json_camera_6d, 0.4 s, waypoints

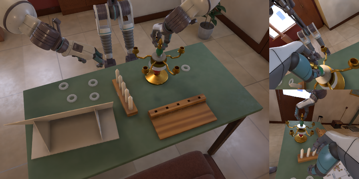R -209 -135 967, 7 32 94, 98 15 -12, 53, tips 22 21 153, 34 94 155, 9 95 155. L 135 -235 1062, -1 62 79, 49 69 -54, 16, tips 29 -39 153, 34 -76 155, 7 -75 153. Base. Camera 941, 0 -62 -79
{"right": {"position": [-0.209, -0.135, 0.967], "rotation": [0.178, -0.935, 0.307, 0.982, 0.146, -0.123], "gripper": 0.053, "thumb": [0.022, 0.021, 0.153], "index": [0.034, 0.094, 0.155], "middle": [0.009, 0.095, 0.155]}, "left": {"position": [0.135, -0.235, 1.062], "rotation": [0.873, -0.380, 0.307, 0.489, 0.687, -0.538], "gripper": 0.016, "thumb": [0.029, -0.039, 0.153], "index": [0.034, -0.076, 0.155], "middle": [0.007, -0.075, 0.153]}, "base": [0.000, 0.000, 0.000]}

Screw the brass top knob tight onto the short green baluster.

{"right": {"position": [-0.209, -0.136, 0.967], "rotation": [0.178, -0.935, 0.307, 0.982, 0.146, -0.123], "gripper": 0.054, "thumb": [0.022, 0.020, 0.153], "index": [0.034, 0.094, 0.155], "middle": [0.009, 0.095, 0.155]}, "left": {"position": [0.136, -0.235, 1.062], "rotation": [0.877, -0.378, 0.296, 0.481, 0.687, -0.545], "gripper": 0.020, "thumb": [0.029, -0.037, 0.153], "index": [0.033, -0.079, 0.155], "middle": [0.007, -0.077, 0.153]}, "base": [0.000, 0.000, 0.000]}
